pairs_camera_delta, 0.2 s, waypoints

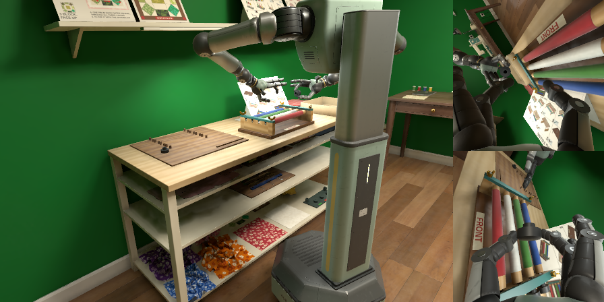R 438 -350 1775, -92 39 -1, -37 -87 33, 34, tips 0 -26 144, 23 79 145, 0 26 146, -23 78 145. L 262 -317 1676, 75 36 56, -63 64 43, 50, tips 0 35 145, 23 -102 129, 0 -33 147, -23 -103 129. Base. Camera 503, -5 -94 -34

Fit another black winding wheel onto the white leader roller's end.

R: position x=+47 y=-9 z=+39 rotation rx=+1.4 ry=+0.7 rz=-2.1 grip=-15 thumb thumb_x=+0 thumb_y=+14 thumb_z=-4 index index_x=+0 index_y=+0 index_z=+0 middle middle_x=+0 middle_y=-23 middle_z=-8 ring ring_x=+0 ring_y=+0 ring_z=-1 | L: position x=-31 y=+11 z=+2 rotation rx=-1.2 ry=+6.4 rz=+17.7 grip=+1 thumb thumb_x=+0 thumb_y=+1 thumb_z=+0 index index_x=+0 index_y=+1 index_z=+1 middle middle_x=+0 middle_y=+0 middle_z=+0 ring ring_x=+0 ring_y=+0 ring_z=+0 | base forward=+0 left=+0 turn_left=+0.0
